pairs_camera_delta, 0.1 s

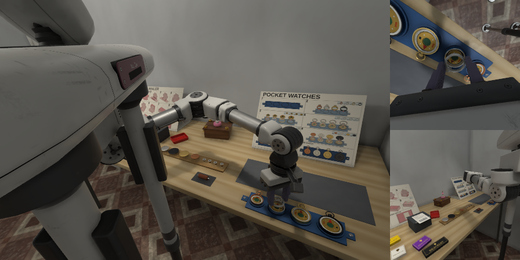R 273 228 587, 11 89 45, -97 20 -16, 43. Base. Camera 548, -11 -89 -45

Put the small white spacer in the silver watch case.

position x=+0 y=+2 z=+1 rotation rx=+0.0 ry=+0.1 rz=+0.0 grip=-2 | base forward=+0 left=+0 turn_left=+0.0
